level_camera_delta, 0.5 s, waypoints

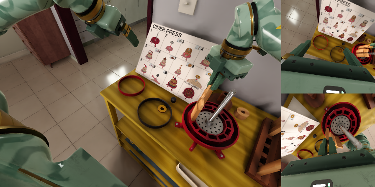R 249 322 321, -1 100 0, 30 0 -95, 7. L -66 200 416, 36 77 52, 83 0 -56, 110. Base. Camera 1331, 0 75 66, 100 0 0

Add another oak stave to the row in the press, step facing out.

R502507496501501498493 B500500500
